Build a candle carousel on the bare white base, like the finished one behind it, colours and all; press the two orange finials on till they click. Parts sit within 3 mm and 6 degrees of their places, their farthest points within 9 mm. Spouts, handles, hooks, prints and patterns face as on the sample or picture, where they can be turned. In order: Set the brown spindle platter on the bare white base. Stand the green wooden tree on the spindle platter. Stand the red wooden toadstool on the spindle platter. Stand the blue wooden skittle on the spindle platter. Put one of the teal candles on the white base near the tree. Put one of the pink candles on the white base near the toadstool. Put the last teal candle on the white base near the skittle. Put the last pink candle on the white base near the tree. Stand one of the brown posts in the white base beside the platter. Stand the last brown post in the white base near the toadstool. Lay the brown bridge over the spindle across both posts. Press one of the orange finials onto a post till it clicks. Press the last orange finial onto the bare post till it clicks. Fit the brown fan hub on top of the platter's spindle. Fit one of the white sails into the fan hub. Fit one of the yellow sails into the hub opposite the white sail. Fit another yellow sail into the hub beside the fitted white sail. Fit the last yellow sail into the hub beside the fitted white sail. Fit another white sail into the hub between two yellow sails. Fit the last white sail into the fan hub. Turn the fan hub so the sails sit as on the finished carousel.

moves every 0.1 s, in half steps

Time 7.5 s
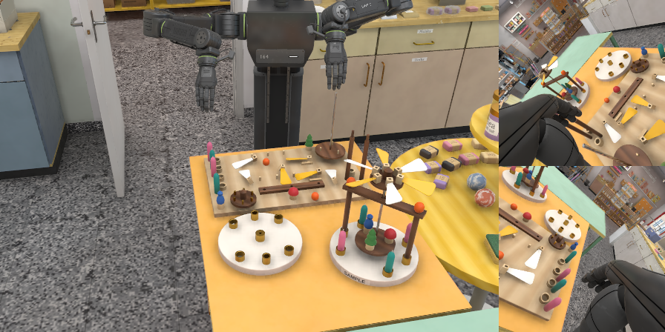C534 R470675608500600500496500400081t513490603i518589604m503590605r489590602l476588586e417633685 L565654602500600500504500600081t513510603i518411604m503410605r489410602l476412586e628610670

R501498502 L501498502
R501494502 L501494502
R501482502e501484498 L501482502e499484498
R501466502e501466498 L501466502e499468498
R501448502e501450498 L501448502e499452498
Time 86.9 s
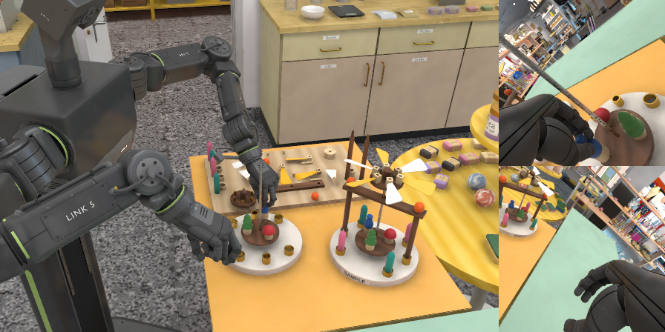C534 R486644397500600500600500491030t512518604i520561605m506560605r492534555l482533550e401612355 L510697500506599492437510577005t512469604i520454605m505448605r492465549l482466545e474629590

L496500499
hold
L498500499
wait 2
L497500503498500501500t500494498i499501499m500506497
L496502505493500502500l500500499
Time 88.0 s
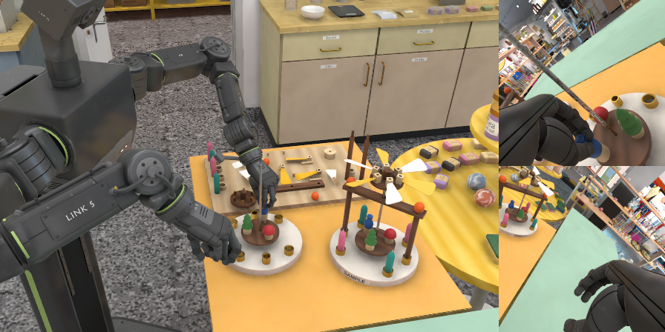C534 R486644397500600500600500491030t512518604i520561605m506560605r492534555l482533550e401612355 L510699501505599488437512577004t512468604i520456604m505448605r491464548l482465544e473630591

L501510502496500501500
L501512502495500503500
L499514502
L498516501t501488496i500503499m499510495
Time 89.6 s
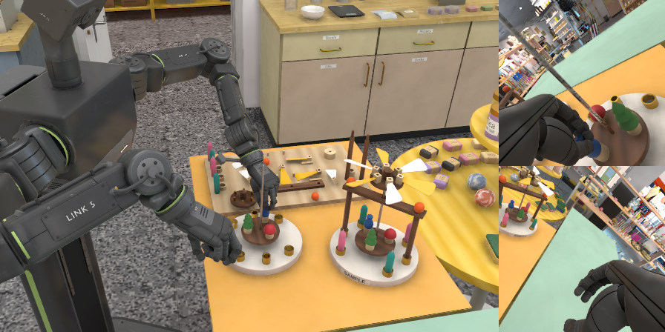C534 R486644397500600500600500491030t512518604i520561605m506560605r492534555l482533550e401612355 L510700501504599485437514577001t513466603i519457604m505447606r492465550l482466545e472631592

hold
L498500501t500486494i499504498m500511495r500499498
L498504501501504498500t500488495i499503499r500499498l500499499
L498510501501506496500t499492497i500501500m500509496l500499499
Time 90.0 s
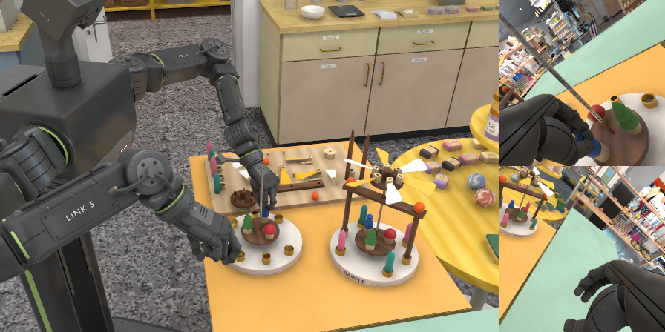C534 R486644397500600500600500491030t512518604i520561605m506560605r492534555l482533550e401612355 L510701501504599485438514577001t513466603i519458603m506447606r492464548l482465544e472631592

L498512501502508494500i500501500
L498514501l500500499
L498512501
L498510501t499496498i500499500m499507497
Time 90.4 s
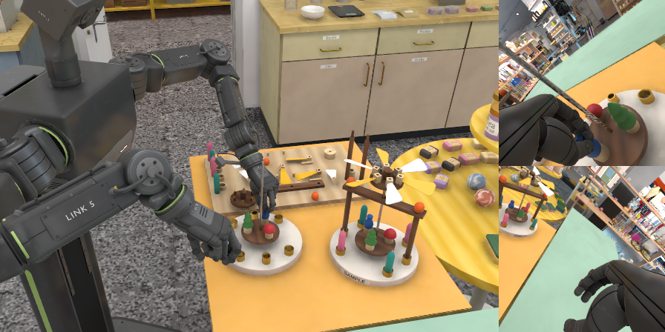C534 R486644397500600500600500491030t512518604i520561605m506560605r492534555l482533550e401612355 L510702501506599486441515579001t513466603i519457604m506447606r492464547l481465543e472632591

L498504501t499494498i500501500m499508497
L498500501502500501500t499492497
L499498502t500489496i499502499m500509496
Lt500488496i499503499m500510496
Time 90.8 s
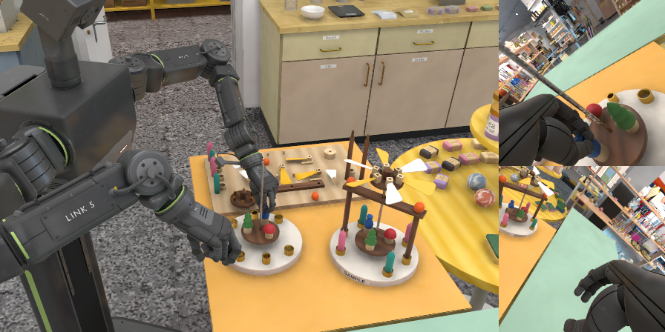C534 R486644397500600500600500491030t512518604i520561605m506560605r492534555l482533550e401612355 L510702501506599486441515579001t512466603i519458604m506447606r492464547l481465543e473632591

Lt500486494i499503498m499511495
Lt500488496m499511496
Li500502499
Lt500493497i500501500m500508497
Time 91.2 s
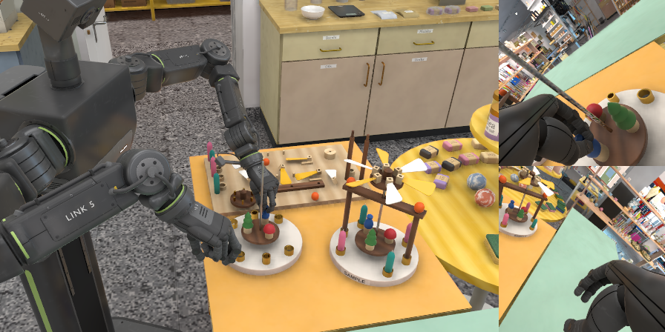C534 R486644397500600500600500491030t512518604i520561605m506560605r492534555l482533550e401612355 L510702501506599486441515579001t512465604i519458603m505447606r492464547l481465543e473632591

Lt500497499i500501500m500504499
L498498501t500501500i499500500m500500499
Lt500501500i500499500m500499500
L498496499t500502500i500498500m500498500
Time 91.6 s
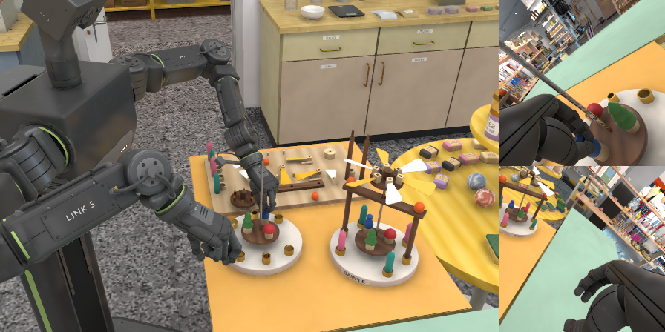C534 R486644397500600500600500491030t512518604i520561605m506560605r492534555l482533550e401612355 L510702501506599486441515579003t512467604i519457604m505445606r492464547l481465543e473632591

Lt500502500i500497500m500498500
Lt500506500i500494500m500495499
Lt500510500i501489501m500492499r500501504l500500501
L498498501t500510501i501486502m499492499r500501503l501502505
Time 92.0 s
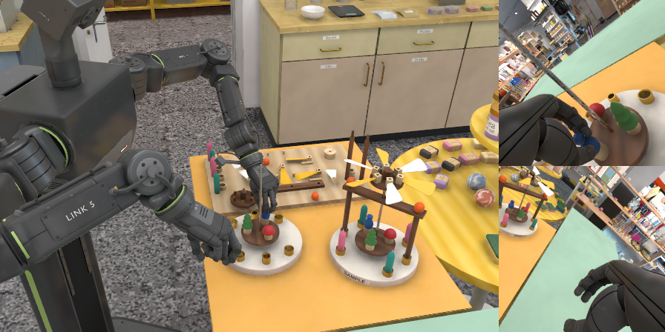C534 R486644397500600500600500491030t512518604i520561605m506560605r492534555l482533550e401612355 L510702501506599486441515579017t512474604i519449604m506439605r492465549l481465543e473632591

Lm500497500r500502506l500501503
Li500495501m500502500r500501504l501501505
Lt500504500i500498500r500501504
L498500501i500499500l501501503
